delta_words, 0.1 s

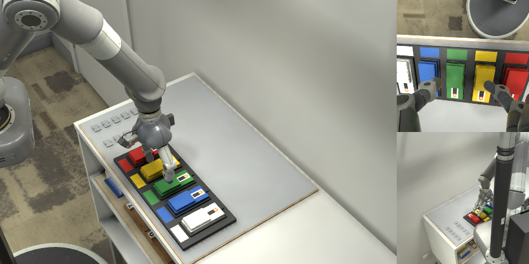R -137 1144 1063, 5 100 -8, -55 10 83, 82, tips 0 -53 176, 30 124 157, 0 52 178, -30 125 157. Base. Camera 1248, -2 69 72, 100 2 0

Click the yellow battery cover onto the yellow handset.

R left 19 up 36 near 13 tipaway 2 tipleft 1 open 28t500486500i500499500m500514500r500500500 B500500500
